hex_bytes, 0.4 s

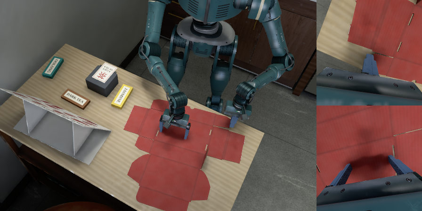R 85 1298 754, -6 98 -17, -95 0 31, 107. L 359 1286 794, -10 97 -20, -97 -5 23, 0. Base. Camera 1314, 1 82 57, 100 -1 0

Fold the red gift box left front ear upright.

80080080080080080004A84692A67C70F7F980DFFF800800800
